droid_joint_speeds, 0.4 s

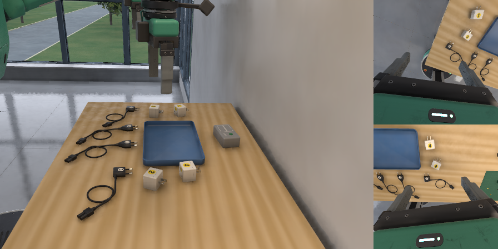R joints -28 126 26 102 119 -78 26, 539 -429 266, 0 0 -100, 0 -100 0, 110. L joints 110 36 -93 96 -73 97 -119, 583 155 296, 0 0 -100, 0 -100 0, 110. Torso joints 602. Camera 406 -1026 440, 29 87 -41, 95 -30 4

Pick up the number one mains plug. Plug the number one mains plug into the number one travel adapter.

[-0.01, -0.01, -0.01, 0.01, -0.01, 0.02, 0.01, 0.00, -0.02, 0.00, 0.00, 0.01, -0.02, -0.02, 0.00, 0.00, -0.088]
